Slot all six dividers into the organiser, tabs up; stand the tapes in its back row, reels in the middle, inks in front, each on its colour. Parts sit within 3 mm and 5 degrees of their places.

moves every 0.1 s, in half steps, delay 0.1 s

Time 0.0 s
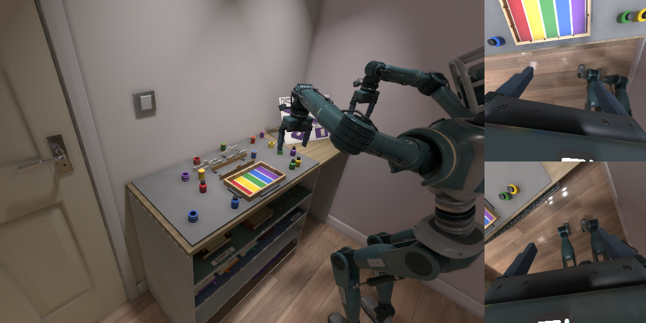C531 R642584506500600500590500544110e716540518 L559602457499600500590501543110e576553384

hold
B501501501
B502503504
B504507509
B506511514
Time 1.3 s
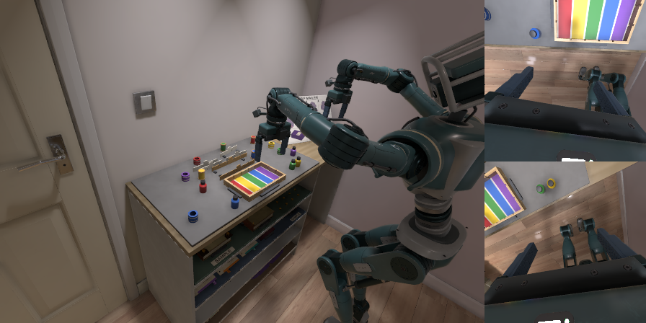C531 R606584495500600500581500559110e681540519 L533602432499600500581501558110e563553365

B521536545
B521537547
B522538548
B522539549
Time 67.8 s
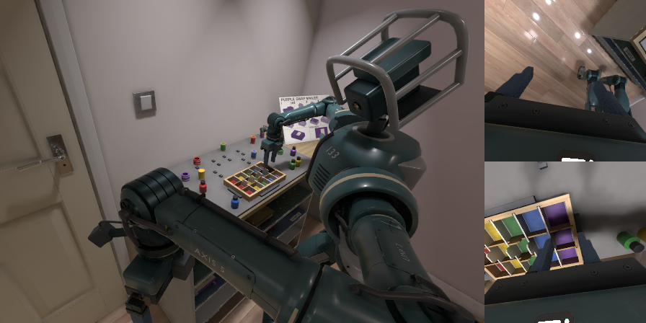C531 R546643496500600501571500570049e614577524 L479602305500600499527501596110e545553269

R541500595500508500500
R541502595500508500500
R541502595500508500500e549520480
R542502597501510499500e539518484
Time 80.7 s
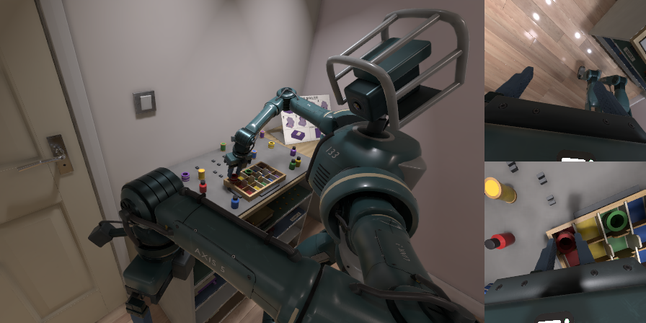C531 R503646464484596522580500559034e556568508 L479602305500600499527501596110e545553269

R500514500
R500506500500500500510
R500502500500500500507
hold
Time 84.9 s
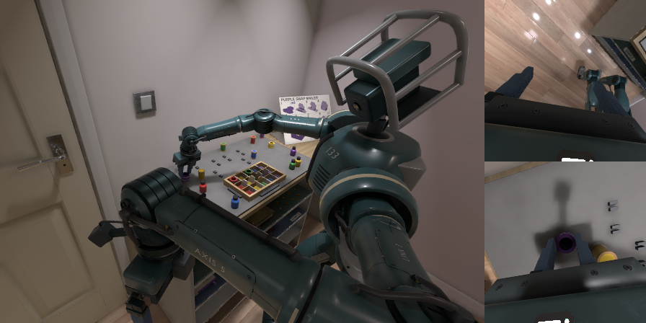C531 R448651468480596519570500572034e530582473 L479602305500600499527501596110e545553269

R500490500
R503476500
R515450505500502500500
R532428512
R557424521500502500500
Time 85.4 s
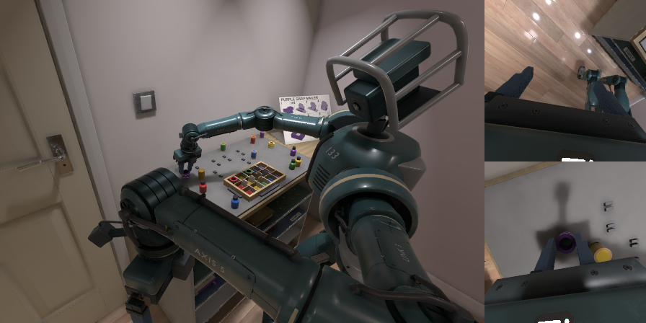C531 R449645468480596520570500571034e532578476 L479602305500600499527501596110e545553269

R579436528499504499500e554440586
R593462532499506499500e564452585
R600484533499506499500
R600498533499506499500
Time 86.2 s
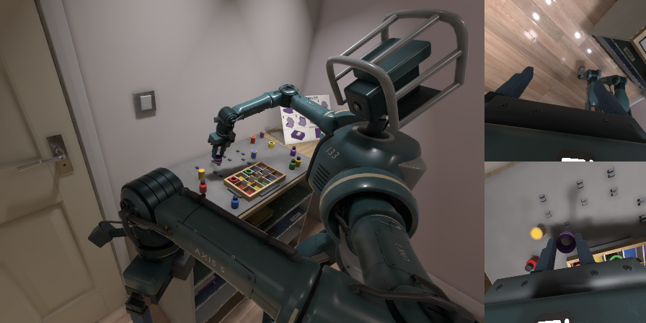C531 R489631482481596521575500566034e563564512 L479602305500600499527501596110e545553269

R600502536499506499500
R597502533501506499500e589504538
R600500533501506499500e595508533
R600500533500506497500e598518528
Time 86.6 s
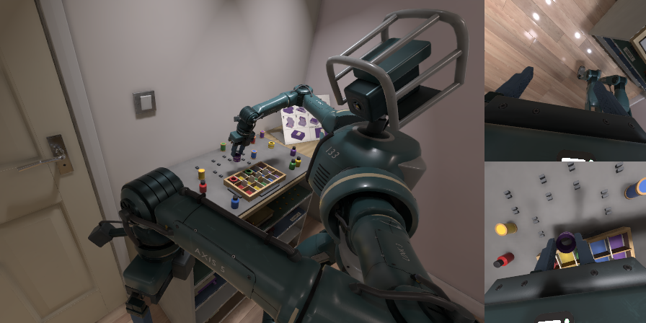C531 R507631489482596521577500564034e578565519 L479602305500600499527501596110e545553269

R597504533499506499500e602526521
R586514530
R577528525500504500500
R556540520
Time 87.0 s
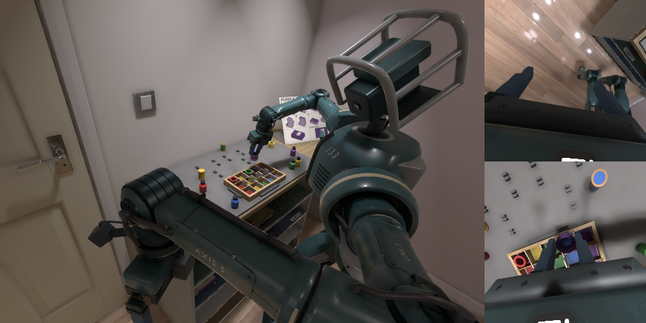C531 R528632496483596522579501561034e601570524 L479602305500600499527501596110e545553269

R533544513500502497500
R515532505
R504518502
R501508501
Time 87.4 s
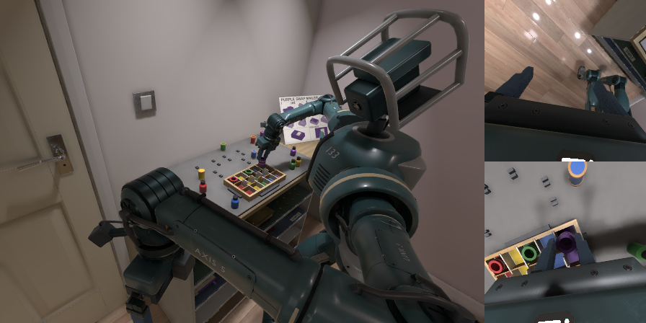C531 R536640499484596522580500559034e610575524 L479602305500600499527501596110e545553269

hold
hold
hold
R500504500
R500512503501500501500
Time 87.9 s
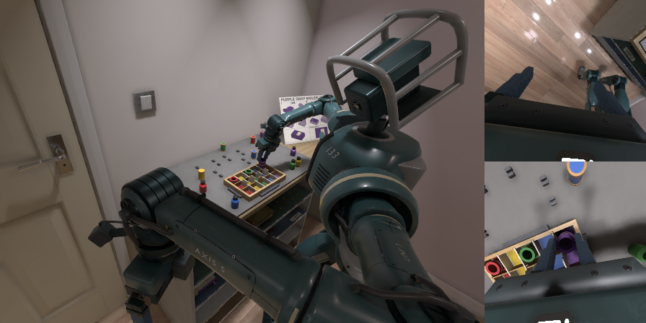C531 R537642499484596522580500559034e610575524 L479602305500600499527501596110e545553269

R500522503
R501530501
R500528500
R500522500
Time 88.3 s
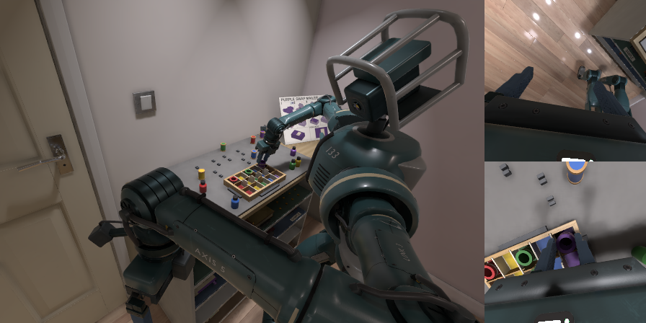C531 R537646500484596523580500559034e609576524 L479602305500600499527501596110e545553269

R500514500
R500506500500500500510
R500502500500500500507
hold
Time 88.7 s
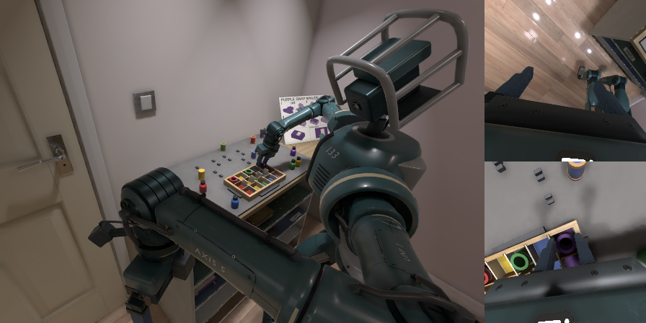C531 R537649500484596523580500559037e608576525 L479602305500600499527501596110e545553269

hold
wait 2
R500486500
R501472501
R501468507499502499500
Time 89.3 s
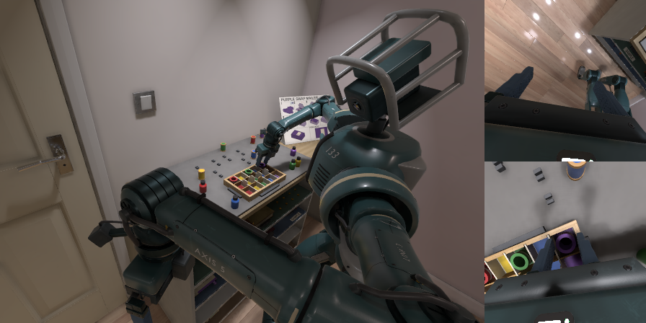C531 R537648500484596522580500559041e609576525 L479602305500600499527501596110e545553269

R505474517499504499509
R513486545496506498500
R522496572493510495500
R530502589489514494500
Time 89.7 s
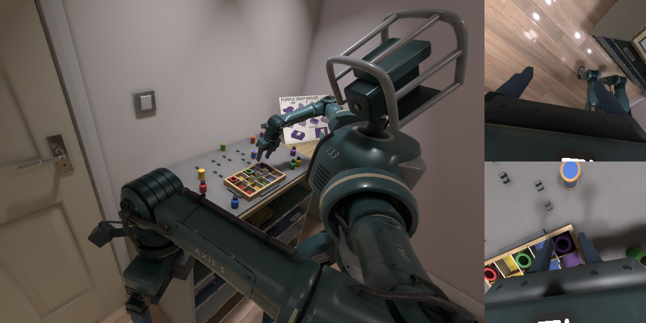C531 R538643504485597521582500557050e614577524 L479602305500600499527501596110e545553269

R532502601489516494500
R533502605489518494500
R533500605489518494500
R533500608489516494500
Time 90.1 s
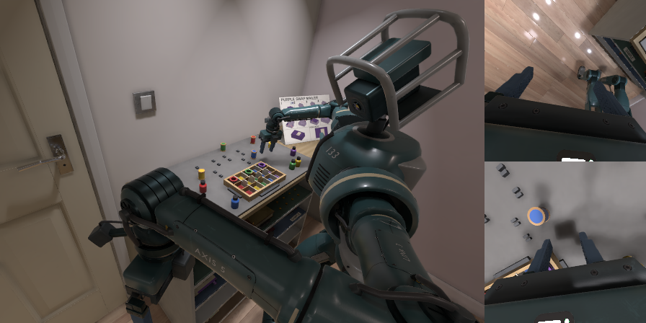C531 R545643526492599514588500547050e624580522 L479602305500600499527501596110e545553269

R531500606489516494500
R532502604489518494500
R530502602490518495500
R527508586492514497500
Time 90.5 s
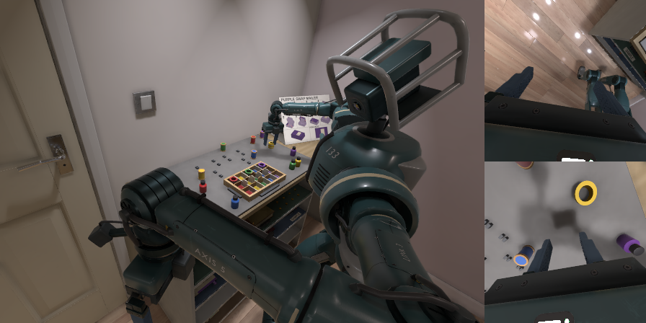C531 R552643549498600506594500535050e624580522 L479602305500600499527501596110e545553269

R522514569493510498500
R513516545497506500500
R506516522499504499500
R502510509
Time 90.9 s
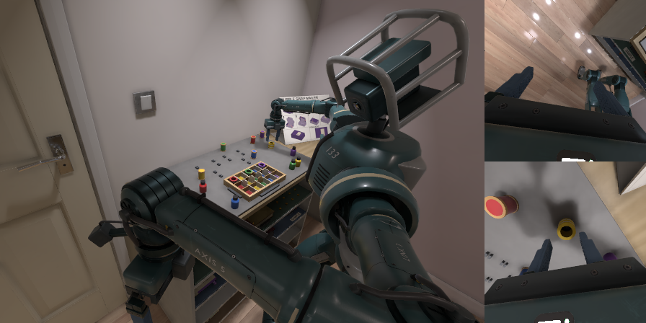C531 R557646565500600500596501527050e618578523 L479602305500600499527501596110e545553269

R500504503
hold
hold
R500510500
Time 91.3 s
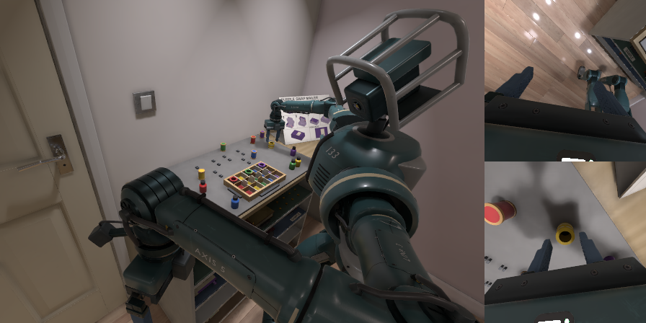C531 R557647565500600500596500527050e618578523 L479602305500600499527501596110e545553269

R500520503
R500520503
R500514500
hold
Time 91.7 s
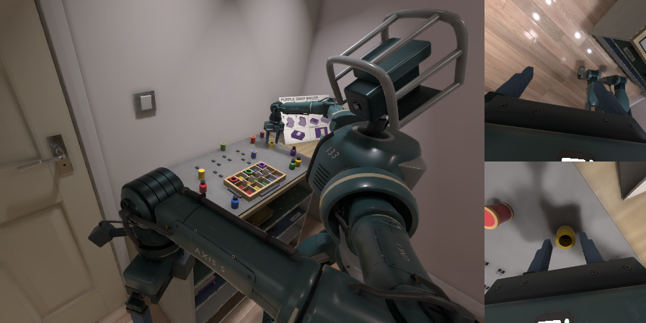C531 R557651566500600500596500527050e617578524 L479602305500600499527501596110e545553269

hold
R500500500500500500460
R500500500500500500460
R500500500500500500460
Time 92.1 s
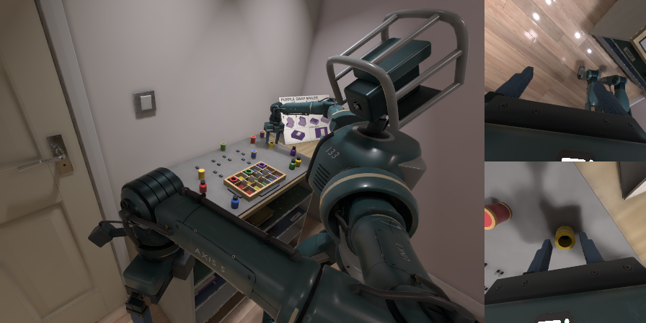C531 R557651566500600500596500527046e617579524 L479602305500600499527501596110e545553269

R500500500500500500460
hold
hold
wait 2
R496490496
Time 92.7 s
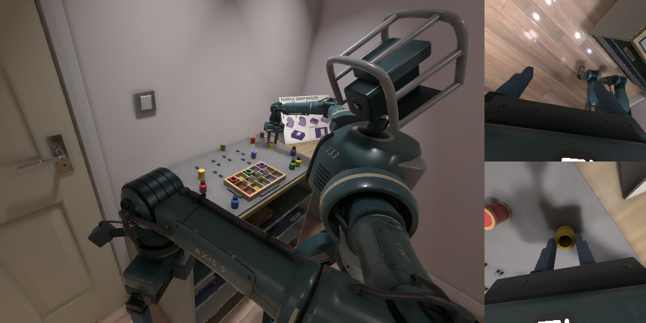C531 R557651566500600500596500527034e617579524 L479602305500600499527501596110e545553269

R494476487
R485452465
R474434445
R464440427
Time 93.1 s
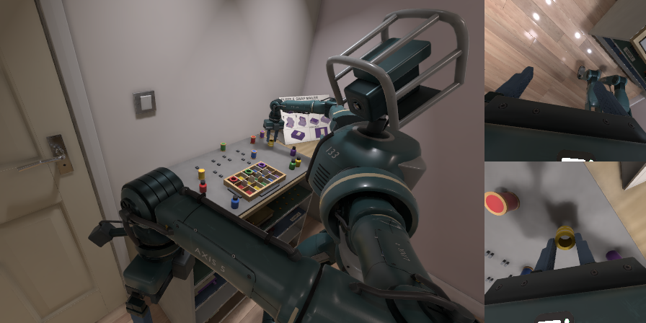C531 R554644560500600500596500527034e619578523 L479602305500600499527501596110e545553269

R458460414
R455482409
R457496407
R455500406
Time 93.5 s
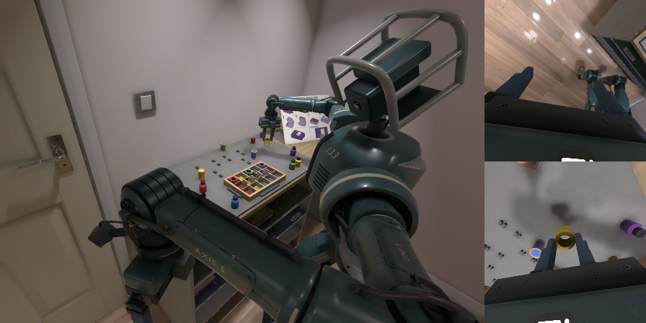C531 R545636542500600500596500527034e619578523 L479602305500600499527501596110e545553269

R455500409
R455500406
R455500406e455486503
R455500409500498500500e450482502
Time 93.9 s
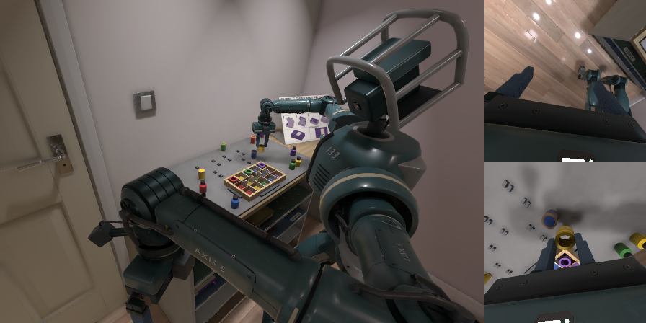C531 R536636521500600500596500527034e612577524 L479602305500600499527501596110e545553269

R455500409
R455500409
R457498407
R457500407
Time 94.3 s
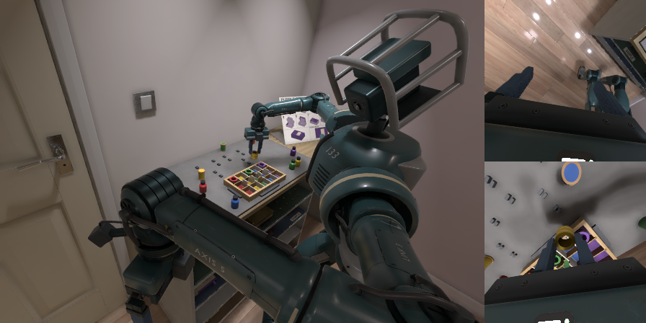C531 R526636501500600500596500528034e599573524 L479602305500600499527501596110e545553269

R456500410
R456500410e420484480
R459500416e426482478
R468500435
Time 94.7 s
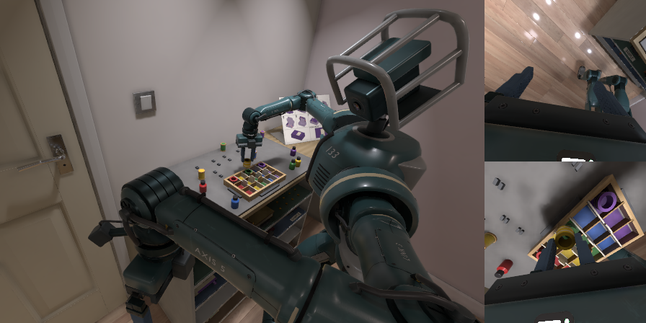C531 R516636479500600500596500528034e578570520 L479602305500600499527501596110e545553269

R475504452
R486518472
R494530487
R499528496
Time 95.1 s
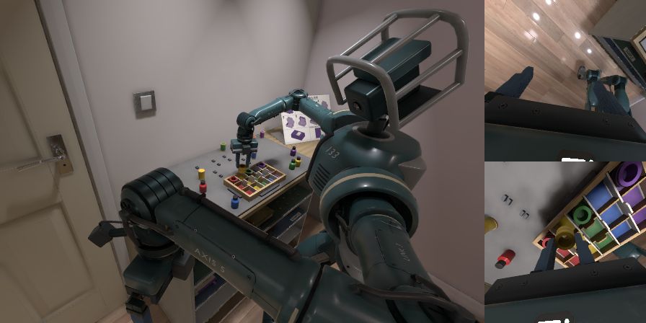C531 R512639472500600500596500528034e571570517 L479602305500600499527501596110e545553269

R500516500
R501508501
hold
hold
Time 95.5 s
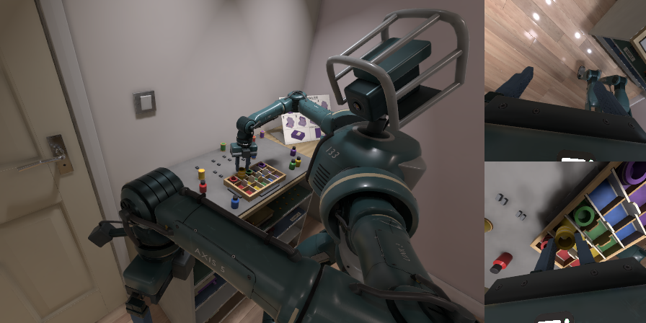C531 R512642471500600500596500528034e571572517 L479602305500600499527501596110e545553269

hold
R500504500
R499512499
R497522500
R499530501
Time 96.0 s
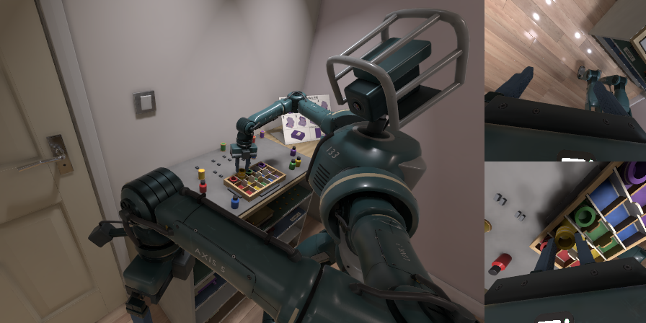C531 R512644471500600500596500528034e570572517 L479602305500600499527501596110e545553269

R501530501
R501522499
R500512500
R500506500500500500510
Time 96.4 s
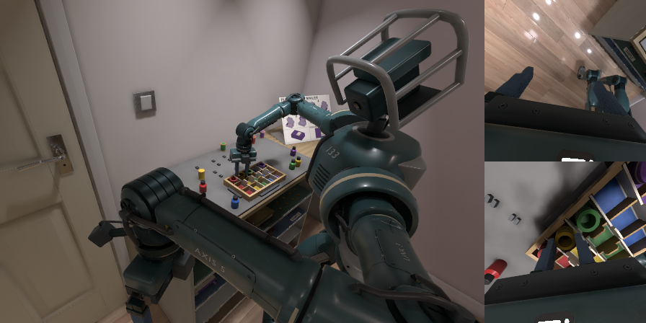C531 R512650471500600500596500528034e570575517 L479602305500600499527501596110e545553269

R500502500500500500507
hold
hold
hold
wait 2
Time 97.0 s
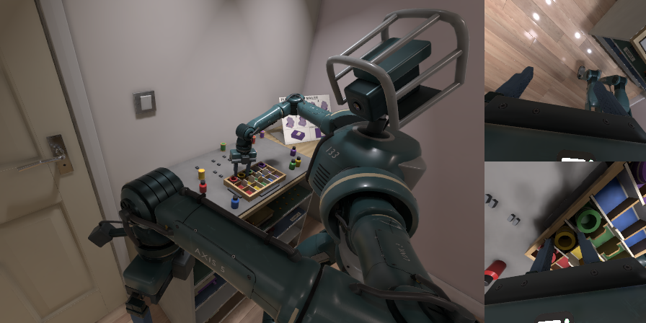C531 R512650471500600500596500528044e569575517 L479602305500600499527501596110e545553269

hold
hold
hold
R500486500
R499472499
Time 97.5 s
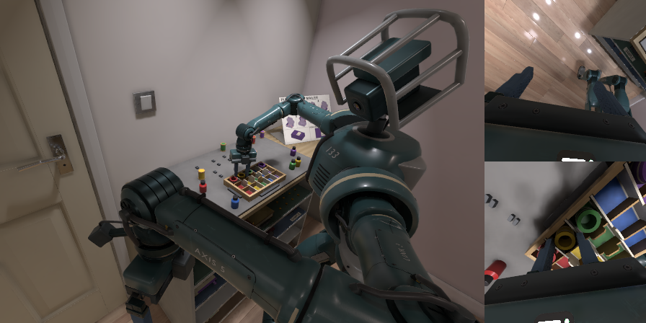C531 R512650471500600500596500528041e569575517 L479602305500600499527501596110e545553269

R497466494
R492470485497500500509
R476480465494500500500e472488484
R460492441492500497500e445492469
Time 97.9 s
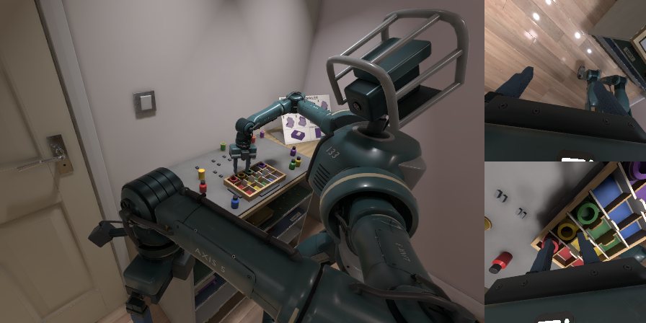C531 R511643469500600498596501528048e569573517 L479602305500600499527501596110e545553269

R450500421490500495500
R444500411487500498500
R441502408486500496500
R438500405486500496500
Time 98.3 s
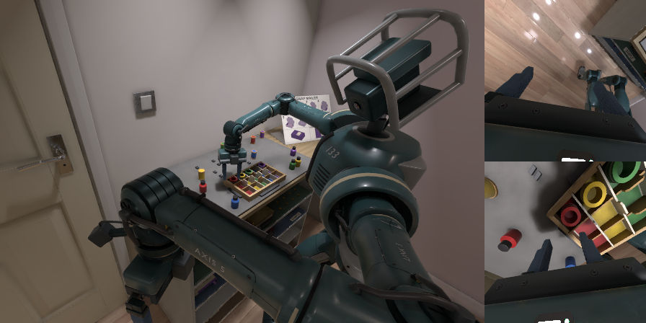C531 R500642452503599490596500528050e556573508 L479602305500600499527501596110e545553269

R438500405486500496500
R440500406487502498500
R440498406487502498500e444514424
R440498406485500498500e447512418
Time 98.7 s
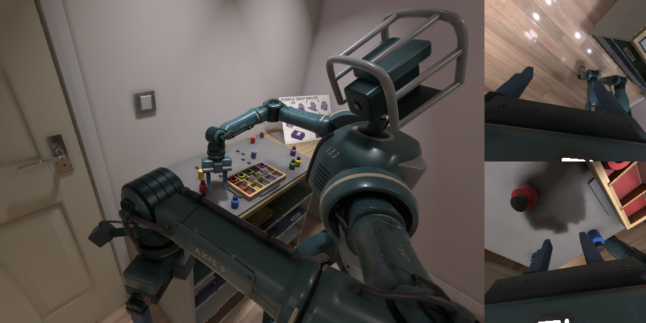C531 R486643431506598480596499527050e541577493 L479602305500600499527501596110e545553269

R439498409486500499500
R442502412487500498500
R453508424490500498500
R462514440492500500500
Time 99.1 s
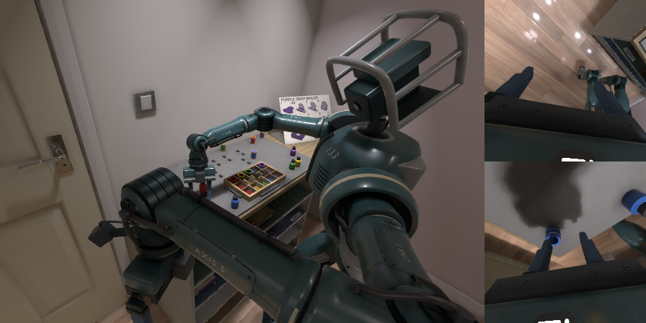C531 R474643411509595470596500527050e531580474 L479602305500600499527501596110e545553269

R475518463494500500500
R488516484
R496510496
hold
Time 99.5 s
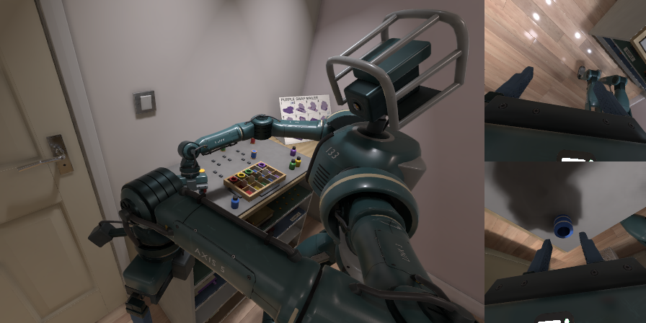C531 R470646404510594467596500527050e528584462 L479602305500600499527501596110e545553269

hold
hold
hold
R499500501
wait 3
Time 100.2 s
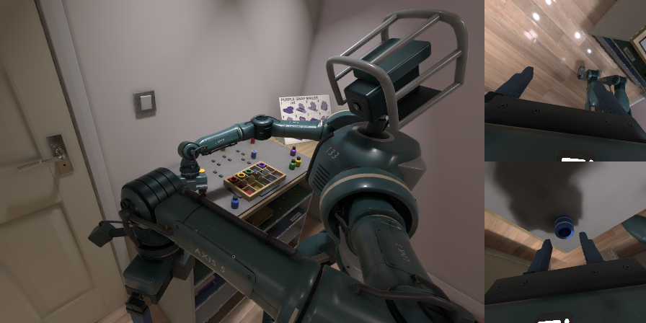C531 R469646404509594467596500527050e528584462 L479602305500600499527501596110e545553269

R500510500
R501518499
R501520499
R501516499
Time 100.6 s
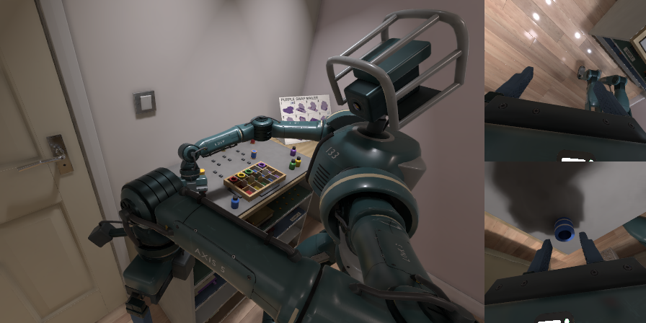C531 R470649404509594467596500527050e528585462 L479602305500600499527501596110e545553269

hold
R500502500
R500500500500500500460
R500500500500500500460
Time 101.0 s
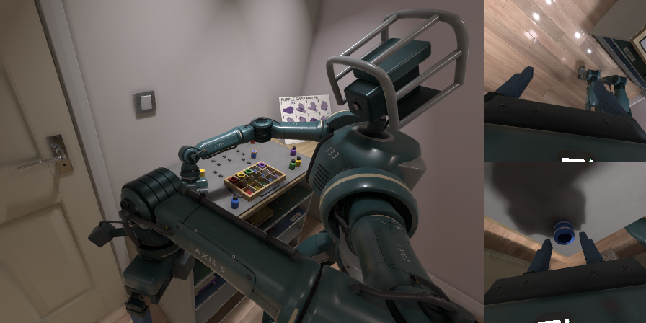C531 R470650404509594467596500527050e528587461 L479602305500600499527501596110e545553269

R500500500500500500460
R500500500500500500463
hold
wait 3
R503490506
